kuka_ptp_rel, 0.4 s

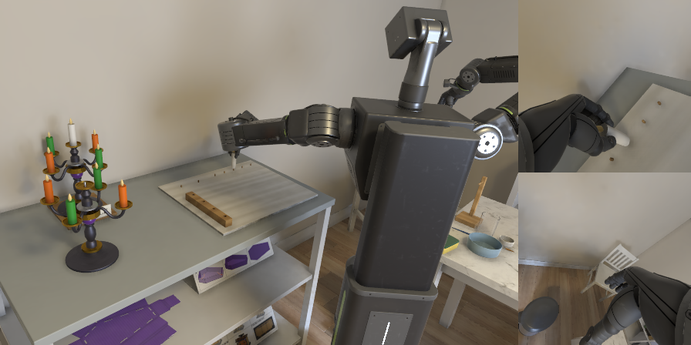R joints -9 128 15 119 99 -46 46, 483 -301 1183, 0 0 -100, 100 0 0, 81, tips 13 -10 103, 18 89 104, 3 90 105, -11 90 102, -24 88 86. L joints 54 56 -60 73 41 -60 58, 608 464 903, 0 1 -100, -82 -57 0, 12, tips 12 -26 104, 21 -50 105, 5 -53 105, -8 -34 52, -17 -33 47. Torso joints 767. Base. Camera -950 397 1543, 91 -3 -42, 1 -100 9

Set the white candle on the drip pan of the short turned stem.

R: PTP_REL {A1 0.00, A2 -0.02, A3 -0.08, A4 0.09, A5 -0.14, A6 0.08, A7 0.11}
L: PTP_REL {A1 -3.16, A2 14.84, A3 1.43, A4 14.80, A5 5.54, A6 -0.93, A7 2.40}
L: GRIP(0.0)
L: SET_thumb({thumb_x 1.4, thumb_y -3.2, thumb_z -1.1})
L: SET_index({index_x 0.1, index_y 1.2, index_z -0.1})
L: SET_middle({middle_x 0.3, middle_y 2.2, middle_z -0.7})
L: SET_ring({ring_x 0.1, ring_y 0.1, ring_z -2.2})
L: SET_little({little_x -0.3, little_y -0.1, little_z -1.5})
